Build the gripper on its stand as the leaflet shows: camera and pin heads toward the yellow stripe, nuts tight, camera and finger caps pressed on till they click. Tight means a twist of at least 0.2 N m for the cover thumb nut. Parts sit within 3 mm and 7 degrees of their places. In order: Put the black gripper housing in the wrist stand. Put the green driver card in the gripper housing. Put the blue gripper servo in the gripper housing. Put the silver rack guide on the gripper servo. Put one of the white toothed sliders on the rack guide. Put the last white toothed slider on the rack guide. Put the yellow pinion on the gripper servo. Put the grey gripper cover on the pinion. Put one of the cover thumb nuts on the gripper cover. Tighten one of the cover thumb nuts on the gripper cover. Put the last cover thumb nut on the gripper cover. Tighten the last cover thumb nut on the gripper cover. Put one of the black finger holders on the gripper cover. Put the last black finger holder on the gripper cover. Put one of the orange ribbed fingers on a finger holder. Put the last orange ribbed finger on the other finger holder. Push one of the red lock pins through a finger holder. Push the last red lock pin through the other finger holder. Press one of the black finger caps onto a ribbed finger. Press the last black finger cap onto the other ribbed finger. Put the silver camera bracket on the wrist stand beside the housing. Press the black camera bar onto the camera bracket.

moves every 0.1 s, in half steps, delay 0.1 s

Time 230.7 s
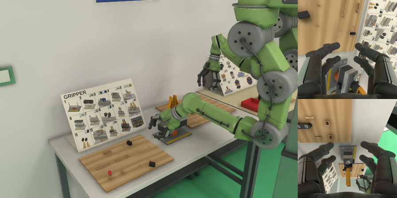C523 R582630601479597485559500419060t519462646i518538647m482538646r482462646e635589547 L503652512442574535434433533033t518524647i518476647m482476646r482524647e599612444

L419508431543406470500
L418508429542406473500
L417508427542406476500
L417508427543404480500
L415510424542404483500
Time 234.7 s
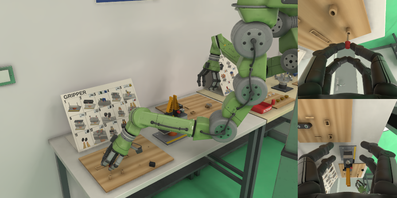C523 R582630601479597485559500419060t519462646i518538647m482538646r482462646e635589547 L457664472443582494505496400007t518511646i518489646m482495645r482505645e569616460

L579480561464560499500
L597484574454578500500
L599488578447590503500
L599492573445594507500
L592492571444594510500
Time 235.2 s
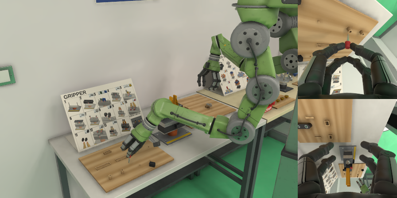C523 R582630601479597485559500419060t519462646i518538647m482538646r482462646e635589547 L480660490439579501445458428007t518511646i518489646m482495645r482505645e587615454

L586494567446594511500
L583496563445594514500
L578496559446594518500
L576496557447594523500
L575496556448594524500
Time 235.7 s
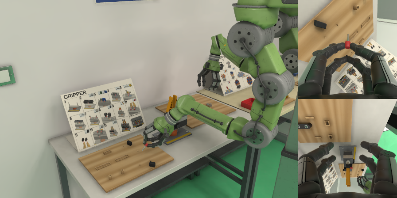C523 R582630601479597485559500419060t519462646i518538647m482538646r482462646e635589547 L501658507434574515427433514007t518511646i518489646m482495645r482505645e596612442

L574496554448594527500
L570494552450594530500
L570494552453594534500
L570496552453592538500
L571496554454592542500
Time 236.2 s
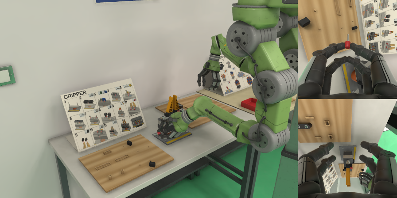C523 R582630601479597485559500419060t519462646i518538647m482538646r482462646e635589547 L519656521436567537488443582007t518511646i518489646m482495645r482505645e596609430

L570496559458592547500
L568496564461590547500
L562496568463586551500
L553496573468580550500
L530496565477560540500
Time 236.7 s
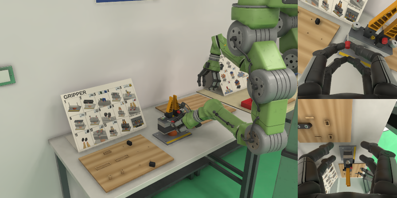C523 R582630601479597485559500419060t519462646i518538647m482538646r482462646e635589547 L535655538446558561568487573007t518511646i518489646m482495645r482505645e589608426

L508496550488540527500
L496498528495522514500
L499500508498508504500
hold
hold
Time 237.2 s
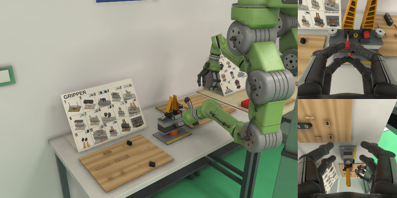C523 R582630601479597485559500419060t519462646i518538647m482538646r482462646e635589547 L536654545451555567581500559007t518511646i518489646m482495645r482505645e589609430

hold
hold
hold
L502502499i500533481
hold
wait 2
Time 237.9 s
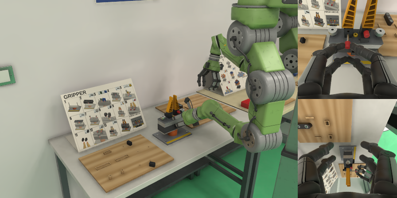C523 R582630601479597485559500419060t519462646i518538647m482538646r482462646e635589547 L536655545451555567581500559007t518511646i518489646m482495645r482505645e589609430

L500498503
L499498506500498500500
L497498510501496502500
L497498510
L494500509
L494498509
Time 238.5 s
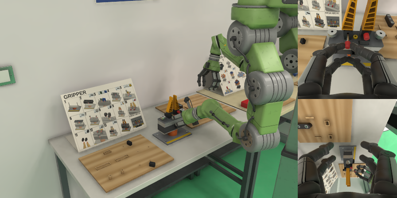C523 R582630601479597485559500419060t519462646i518538647m482538646r482462646e635589547 L535655547449555566580500561007t518511646i518489646m482495645r482505645e588610432

L494498509
L493498508
L493500508
L493498508
L494498509
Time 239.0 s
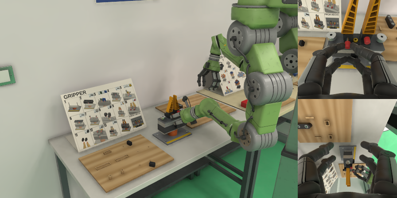C523 R582630601479597485559500419060t519462646i518538647m482538646r482462646e635589547 L533655550449555566580500561007t518511646i518489646m482495645r482505645e588611435

L494498509
L493498508
L495498506
L495498506
hold
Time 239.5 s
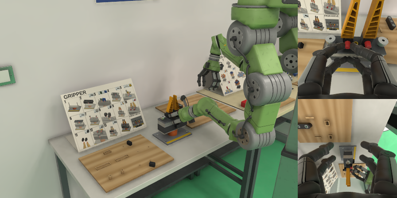C523 R582630601479597485559500419060t519462646i518538647m482538646r482462646e635589547 L531654552449555566580500561007t518511646i518489646m482495645r482505645e587611438

L498498501
hold
hold
hold
hold
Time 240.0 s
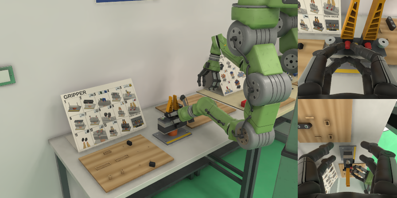C523 R582630601479597485559500419060t519462646i518538647m482538646r482462646e635589547 L531654552449555566580500561007t518511646i518489646m482495645r482505645e587611438

hold
Li500531483m500529481r500471481
L502500499t500489495i500516493m500515492r500485492
Lt500501500i500501500m500501500r500499500
L502498499i500499500m500499500r500501500
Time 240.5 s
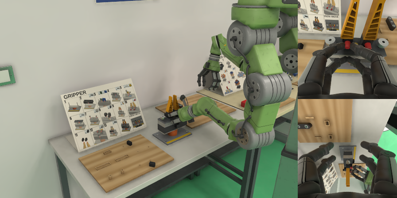C523 R582630601479597485559500419060t519462646i518538647m482538646r482462646e635589547 L531654552449555566579500561008t518512646i518488646m482495645r482505645e587611438

Lt500501500i500499500m500499500r500501500
Lt500501499i500498499m500499499r500501499
Lt500503500i500497500m500498500r500502500
Lt500510500i500491500m500487500r500513500
L504498495t500510501i500491500m500485501r500515501
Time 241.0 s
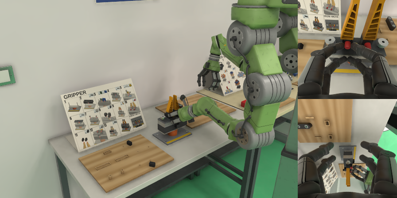C523 R582630601479597485559500419060t519462646i518538647m482538646r482462646e635589547 L531654553449555566580500561015t519516646i518485646m482491645r482508646e587611438

L513486480500500497500t500506501
L521474464500496493500i500497500r500507500
L512466443502486476500m500497500r500503500
L491466429503474458500
L454480430502462440500m500499500
